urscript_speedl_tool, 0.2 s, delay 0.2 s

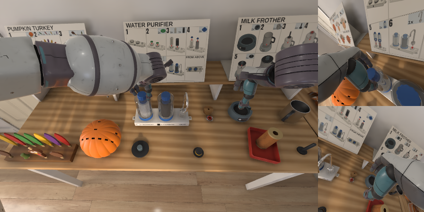R 305 431 380, 0 100 0, 21 0 98, 75, tips 21 11 153, 30 106 155, 5 106 154. L -106 520 486, 2 100 1, 78 -1 -62, 57, tips 22 -19 153, 29 -97 155, 6 -97 155. Camera 741, -3 79 62, 100 4 0

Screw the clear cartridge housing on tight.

speedl(in_tool([0.002, 0.000, 0.000, 0.00, 0.00, 0.00]), a=5) # right
rq_move(94) # right
set_thumb([0.000, 0.000, 0.000]) # right
set_index([0.000, 0.000, 0.000]) # right
set_middle([0.000, 0.000, 0.000]) # right
speedl(in_tool([-0.002, -0.004, 0.001, 0.01, -0.02, -1.97]), a=5) # left
rq_move(137) # left
set_thumb([0.002, -0.013, 0.002]) # left
set_index([-0.001, 0.009, -0.001]) # left
set_middle([0.000, 0.005, 0.002]) # left
